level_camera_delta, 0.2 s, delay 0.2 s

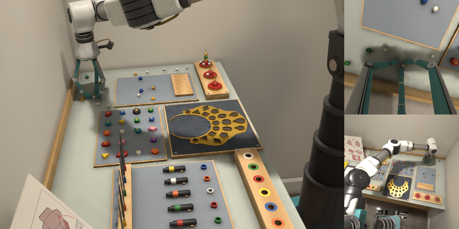R -302 645 1198, 1 100 0, -14 0 -99, 21, tips 0 -17 199, 15 8 199, -15 8 199. Base. Camera 658, -2 53 85, 100 4 0

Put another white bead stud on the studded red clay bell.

R500501499500500500496t500502501i498499501m502499501 B500500500
